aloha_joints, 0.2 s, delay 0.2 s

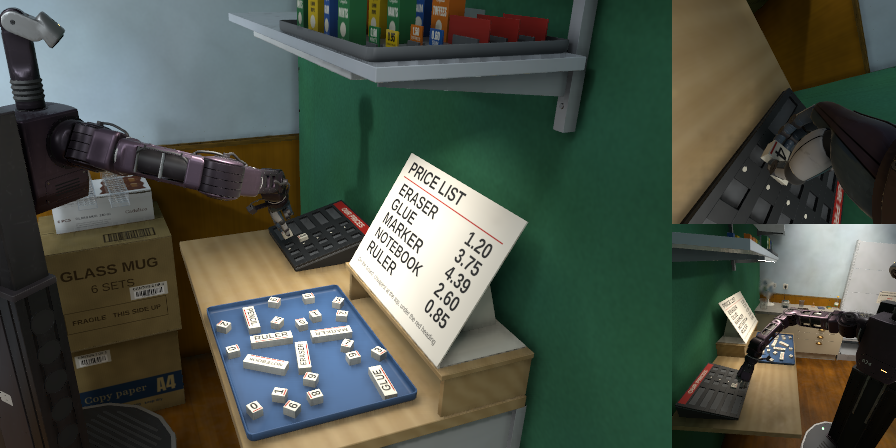R joints 58 78 -79 95 81 -36 -39, 481 -398 68, 19 -35 -92, 66 74 -14, 18, tips 13 24 104, 20 54 105, 5 54 105, -8 35 47, -18 35 43. Torso joints 692. Base. Camera -780 -1254 758, 80 44 -40, 49 -87 1
[1.019, 1.367, -1.374, 1.653, 1.421, -0.627, -0.687, 0.22, 0.013, 0.024, 0.104, 0.020, 0.054, 0.105, 0.005, 0.054, 0.105, -0.008, 0.035, 0.047, -0.018, 0.035, 0.043, 0.692, 0.000, 0.000, 0.000]

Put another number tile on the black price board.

[0.996, 1.329, -1.378, 1.574, 1.506, -0.618, -0.794, 0.04, 0.014, 0.035, 0.100, 0.020, 0.048, 0.104, 0.005, 0.049, 0.103, -0.008, 0.034, 0.048, -0.018, 0.034, 0.044, 0.692, 0.000, 0.000, 0.000]
